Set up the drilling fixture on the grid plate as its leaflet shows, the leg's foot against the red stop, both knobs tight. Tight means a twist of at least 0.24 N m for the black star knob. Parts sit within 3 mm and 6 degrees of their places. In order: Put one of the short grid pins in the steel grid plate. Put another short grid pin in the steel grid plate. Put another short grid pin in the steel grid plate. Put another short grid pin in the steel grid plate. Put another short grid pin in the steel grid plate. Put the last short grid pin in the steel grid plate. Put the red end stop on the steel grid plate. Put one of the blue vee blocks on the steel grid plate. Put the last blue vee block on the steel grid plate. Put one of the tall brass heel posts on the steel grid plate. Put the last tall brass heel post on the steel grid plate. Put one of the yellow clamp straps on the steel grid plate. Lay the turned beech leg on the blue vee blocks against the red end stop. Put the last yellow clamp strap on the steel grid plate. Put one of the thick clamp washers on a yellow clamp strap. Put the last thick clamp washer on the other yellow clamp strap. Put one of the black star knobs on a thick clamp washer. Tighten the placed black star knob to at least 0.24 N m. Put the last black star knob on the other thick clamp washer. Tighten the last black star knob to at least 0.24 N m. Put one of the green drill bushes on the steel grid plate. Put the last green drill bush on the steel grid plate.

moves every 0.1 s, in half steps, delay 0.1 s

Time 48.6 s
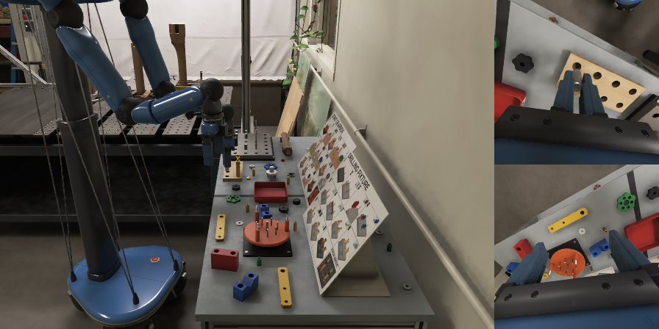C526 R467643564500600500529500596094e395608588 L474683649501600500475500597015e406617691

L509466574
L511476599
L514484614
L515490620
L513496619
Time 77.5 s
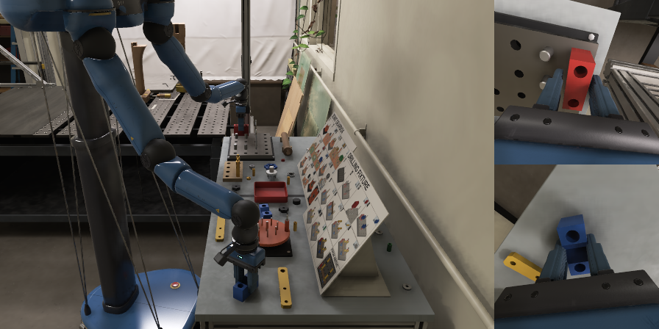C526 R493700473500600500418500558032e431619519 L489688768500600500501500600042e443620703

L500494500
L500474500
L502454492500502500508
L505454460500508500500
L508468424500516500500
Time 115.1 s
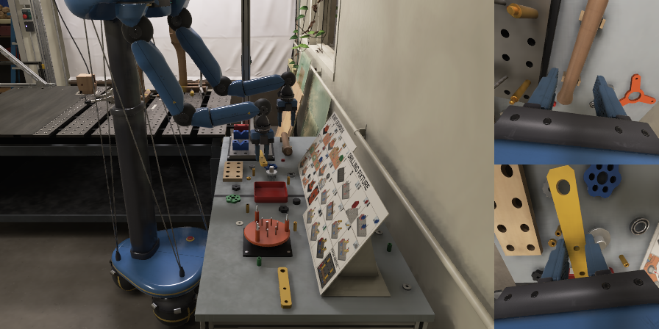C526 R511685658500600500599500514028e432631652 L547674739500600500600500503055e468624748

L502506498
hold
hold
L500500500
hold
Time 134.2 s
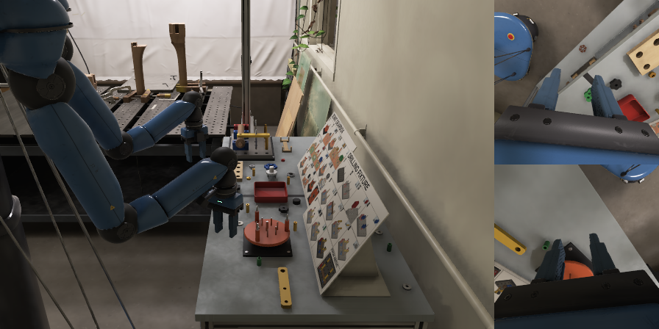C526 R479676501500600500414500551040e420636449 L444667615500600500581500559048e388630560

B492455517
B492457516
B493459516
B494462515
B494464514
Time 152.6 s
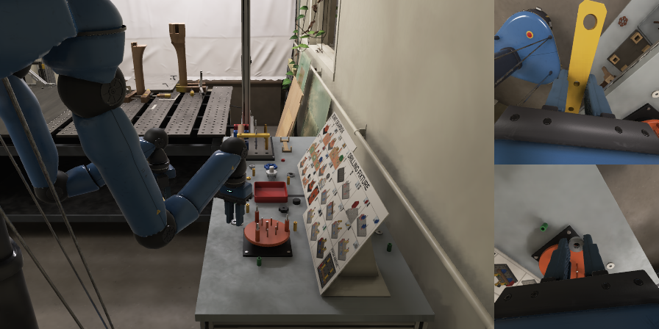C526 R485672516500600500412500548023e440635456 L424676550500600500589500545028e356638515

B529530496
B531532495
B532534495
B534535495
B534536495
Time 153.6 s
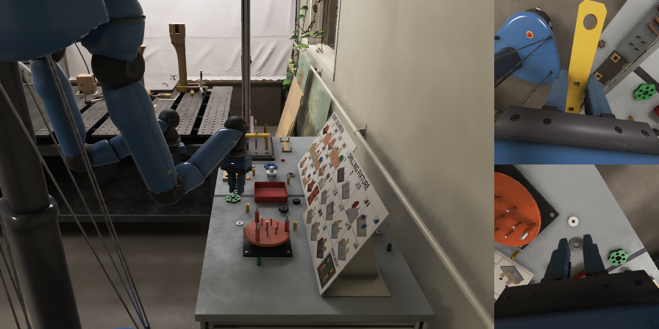C526 R486672566500600500414500552023e439635509 L427676602500600500591500542028e358638571

B539541495
B540541494
B540541494
B539541494
B539541494
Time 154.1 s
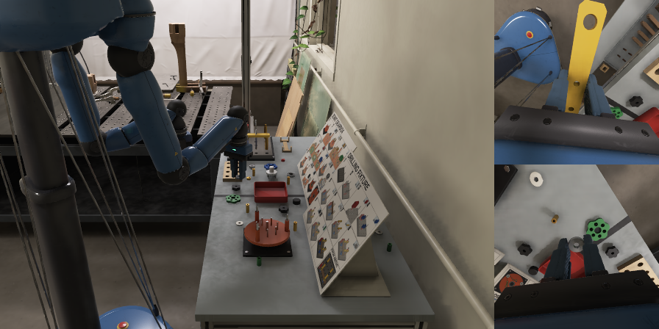C526 R487672596500600500416500554023e439635539 L429676633500600500592500540028e359638603

B540541494
B540541494
B539541495
B538541495
B538539494
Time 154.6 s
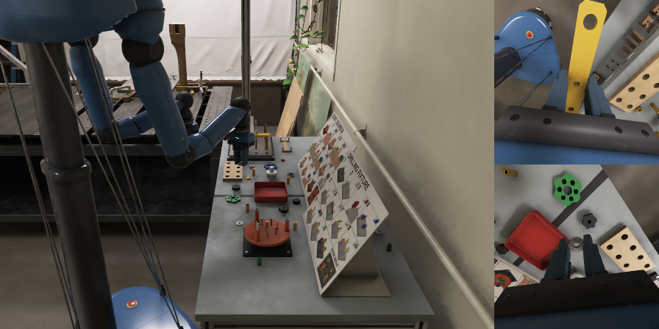C526 R490672625500600500417500556023e440635569 L432677664500600500593500538028e362638635

B537539494
B536538495
B535537495
B535536495
B534535495
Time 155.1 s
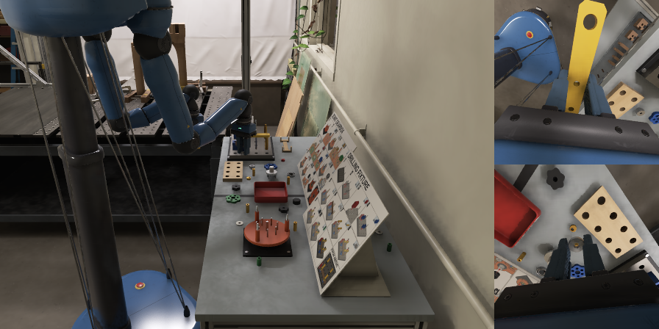C526 R492672652500600500418500557023e441635597 L436676692500600500593500536028e365638665

B532533495
B530532495
B529531496
B528529496
B526527496
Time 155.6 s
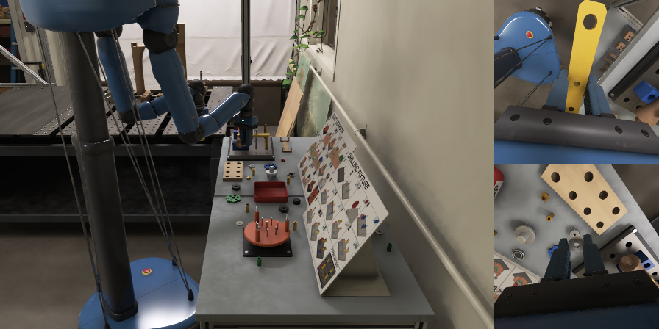C526 R495672675500600500419500559023e443635621 L439676716500600500594500534028e367638690

B525526496
B523524497
B521522497
B519520497
B518518497
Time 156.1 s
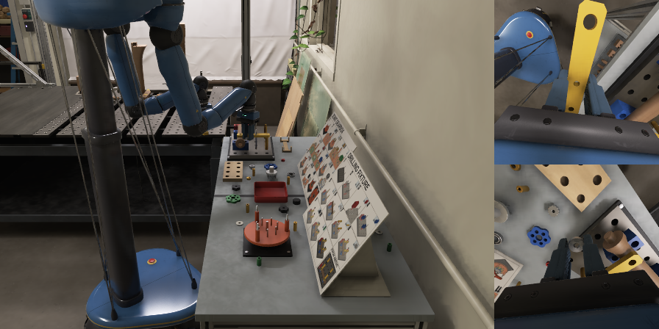C526 R497672692500600500420500560023e444635638 L442677734500600500595500533028e370638708

B515516498
B513514498
B511511499
B509509499
B507508499
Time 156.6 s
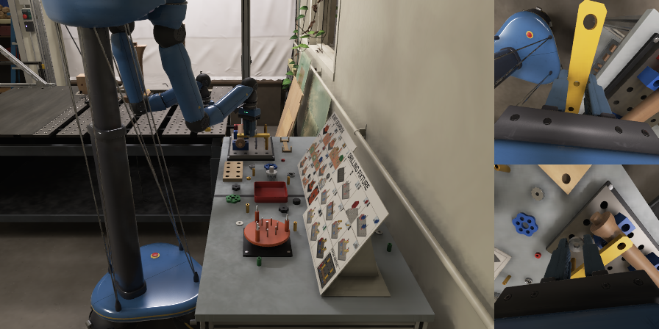C526 R499672702500600500420500560023e445635647 L444677744500600500595500532028e371638718

B505506499
hold
B501500500
hold
hold
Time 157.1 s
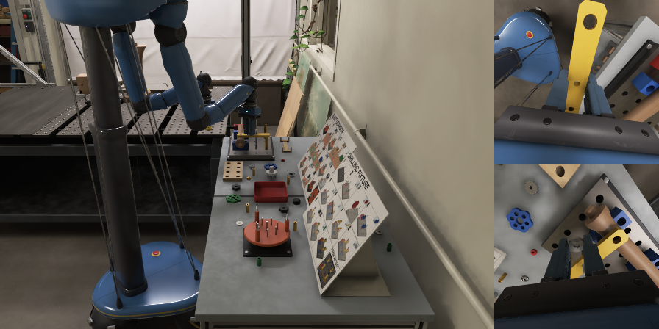C526 R499672705500600500420500561023e446635649 L444676747500600500595500532028e372638720

hold
hold
L516490503500490500500
L538482504500478500500
L570470507500464500500
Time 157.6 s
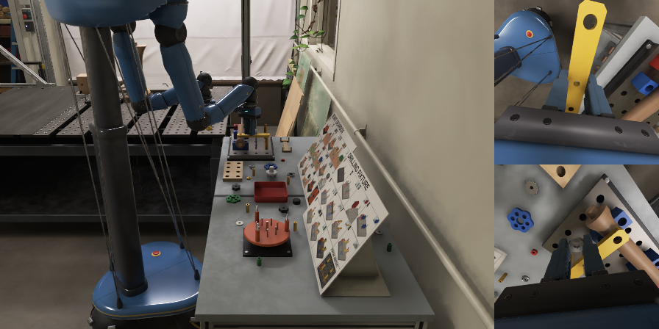C526 R499672705500600500420500561023e446635649 L447675747500600500593500537028e376638721

L598464511500448500500
L614462514500438500500
L619466516500436500500
L621470516500434498500
L621474516502432498500
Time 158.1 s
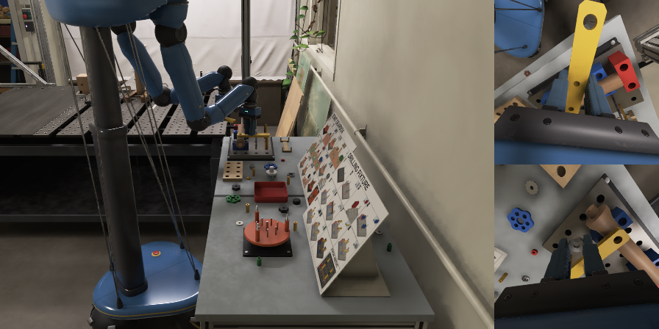C526 R499672705500600500420500561023e446635649 L476667751499600499561501580028e405627729

L617482515502434498500
L612488512500438498500
L590488511500450498500
L566488508500464498500
L534496505500480498500
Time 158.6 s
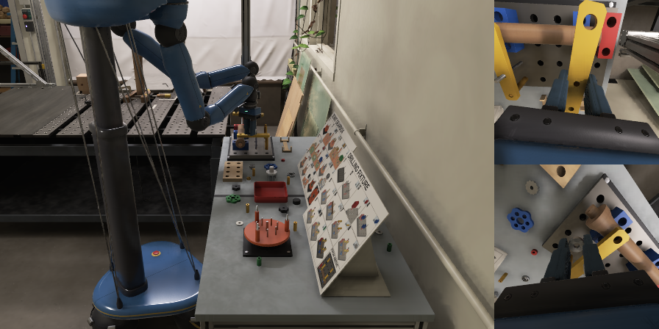C526 R499672705500600500420500561023e446635649 L505664755499600500509500600028e429607734

L508502502
L498502500
hold
L498498500
hold
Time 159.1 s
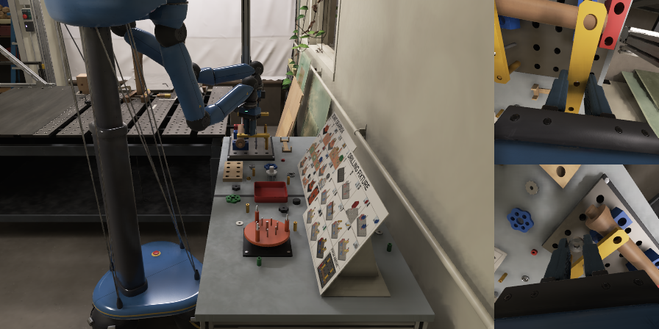C526 R499672705500600500420500561023e446635649 L508664755500600500503500600028e430606734

L500500500
L498510500500498500500
L498520502
L498522502500498500500
L500518500
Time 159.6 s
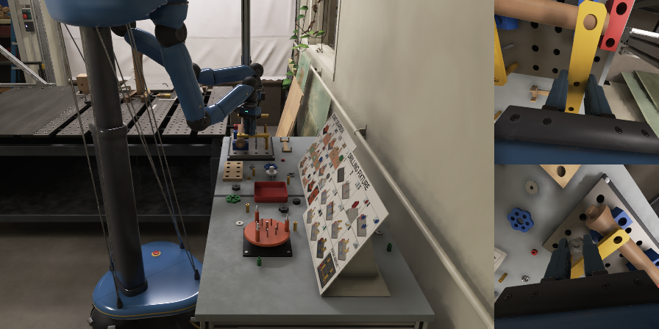C526 R499672705500600500420500561023e446635649 L508668755500600500502500600028e430605735

L500516500
L498514500
L498508500
L498502500
hold
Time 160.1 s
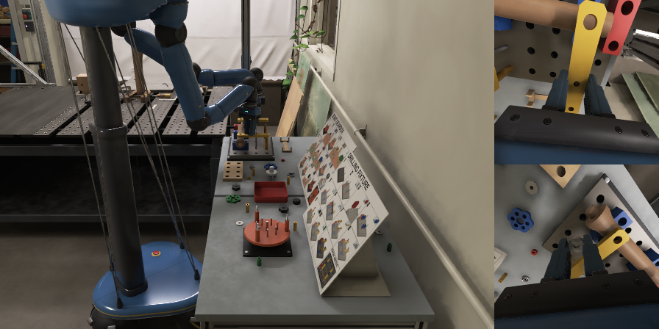C526 R499672705500600500420500561023e446635649 L508673755500600500502500600028e431605735

hold
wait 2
L500502498
L500508498
L499512496506500501500
L499512496510500500500
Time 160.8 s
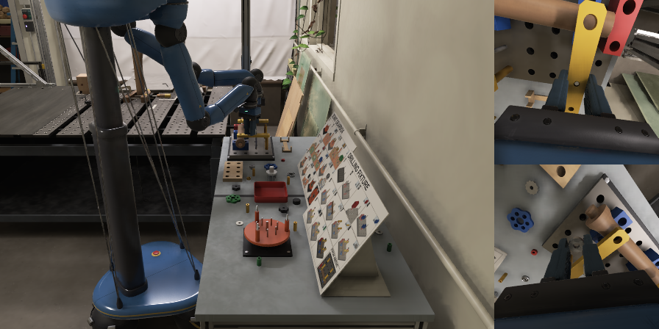C526 R499672705500600500420500561023e446635649 L508674755500600501502499600028e431605734

L499516496
L499520496
L498518498494500501500
L500512500489500502500
hold
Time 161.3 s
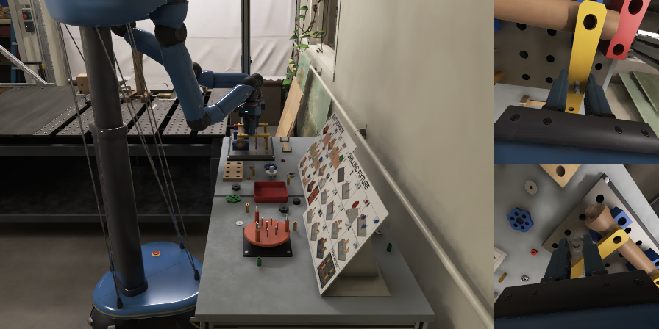C526 R499672705500600500420500561023e446635649 L508679755500600502502498600028e433602735

hold
hold
L500506500498500500512
hold
L498506500500500500500
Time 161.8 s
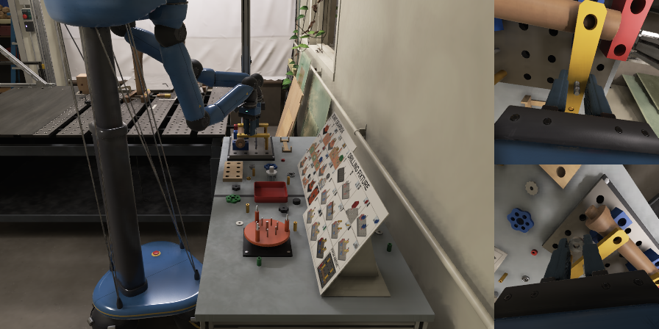C526 R499672704500600500420500561023e446635649 L508679755500600500502500600028e433602735

hold
hold
L500498500
hold
hold
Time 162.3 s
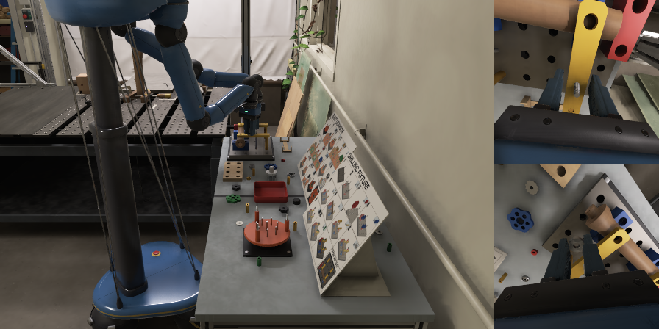C526 R499672705500600500420500561023e446635649 L508680755500600500502500600040e433603735

L500496500
L500486500
L496474501
L472468504
L449464507
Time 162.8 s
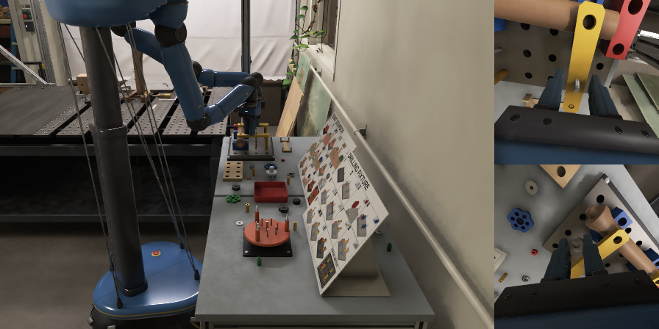C526 R499672705500600500420500561023e446635649 L507676756500600500502500600040e428608735

L423472516
L402480528
R501492513500506500500 L393490538
R504480529500516500500 L396498547
R510470559500530500500 L401506558
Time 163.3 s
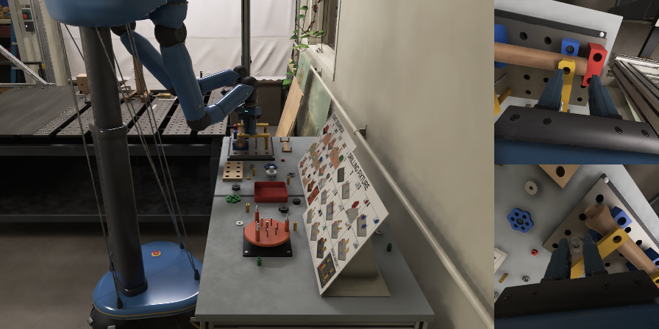C526 R499671706500600500423500564023e447634652 L483670763501600500502500600040e407625734

R517460590500546498500 L409514568
R521466611500558500500 L418520574
R520478623500564500500 L425522580
R522490626502566500500 L440516571
R520498623502566498500 L458510552
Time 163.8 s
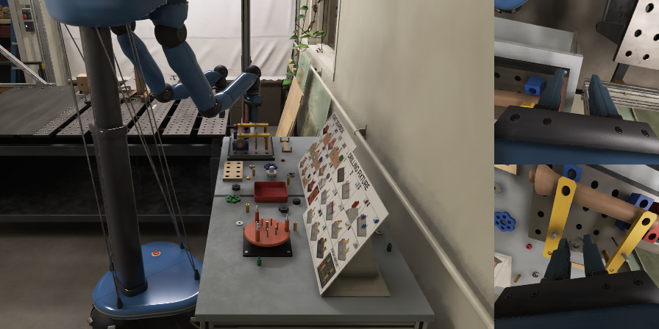C526 R504663734500600499463501593023e459621675 L460674782501600500502500600040e394630739

R517500602502554498500 L479506530
R512498574502540498500 L494508511
R510500541502524498500
R503506515
R500508500
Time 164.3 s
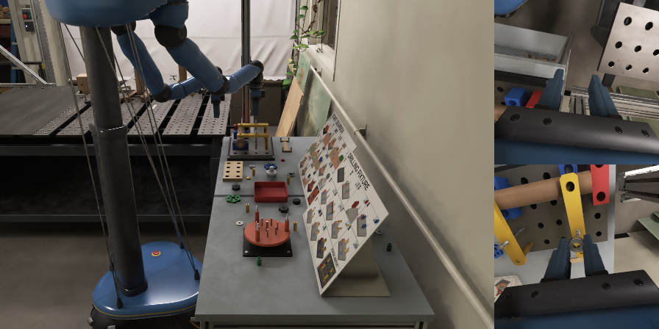C526 R507664756500600499502501600023e464608688 L456676788500600500502500600040e393630740

L498500498
hold
hold
hold
hold
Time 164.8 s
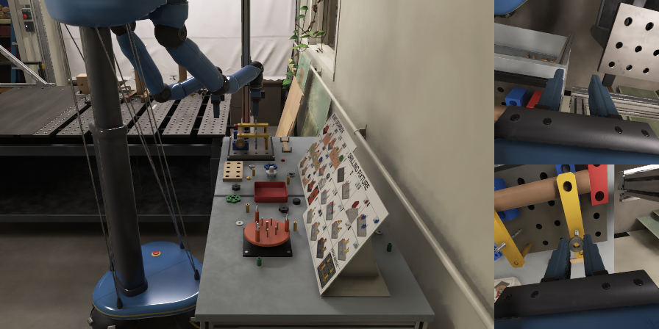C526 R507665756500600500501500600023e464609688 L455677788500600500502500600040e393630740

R502512498 L500498500
R502522498
R500522500
R500520500
R500518500
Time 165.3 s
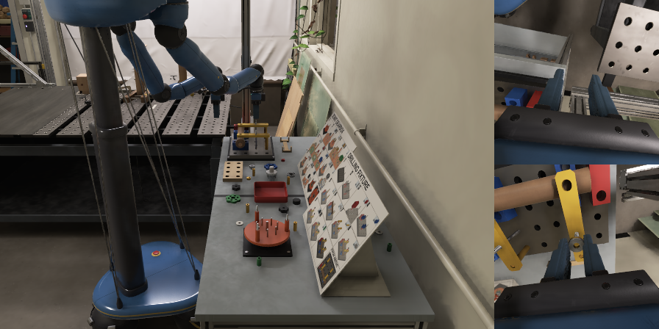C526 R508669755500600500501500600023e465608688 L456676788500600500502500600040e393630740

R500516500
R498510500
hold
hold
hold
